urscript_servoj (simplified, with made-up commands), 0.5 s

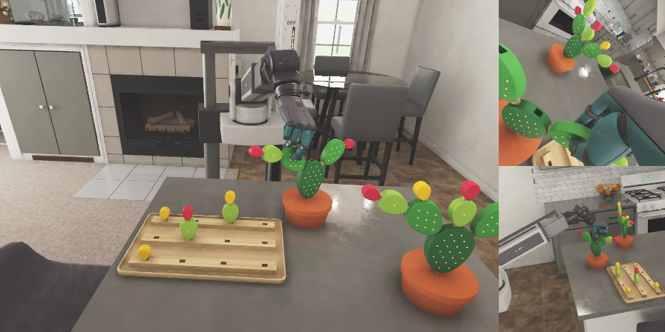R joints 0 109 105 4 -69 -25, 720 22 201, 9 -18 -98, 93 36 2, 12, tips 14 33 122, 23 60 122, 6 60 122, -7 29 64, -17 31 56. Torso joints 625. Base. Camera 1416 -187 507, -89 12 -43, 13 99 2
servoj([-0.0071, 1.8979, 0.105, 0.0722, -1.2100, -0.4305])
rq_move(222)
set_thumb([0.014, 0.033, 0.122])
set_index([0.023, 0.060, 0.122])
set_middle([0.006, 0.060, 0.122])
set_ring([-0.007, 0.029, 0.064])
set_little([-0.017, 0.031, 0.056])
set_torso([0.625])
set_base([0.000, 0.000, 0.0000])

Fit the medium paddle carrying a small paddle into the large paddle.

servoj([-0.0235, 1.8999, 0.098, 0.0344, -1.2176, -0.3607])
rq_move(254)
set_thumb([0.023, 0.062, 0.108])
set_index([0.021, 0.047, 0.118])
set_middle([0.005, 0.047, 0.116])
set_ring([-0.008, 0.029, 0.063])
set_little([-0.016, 0.031, 0.057])
set_base([0.000, 0.000, 0.0002])
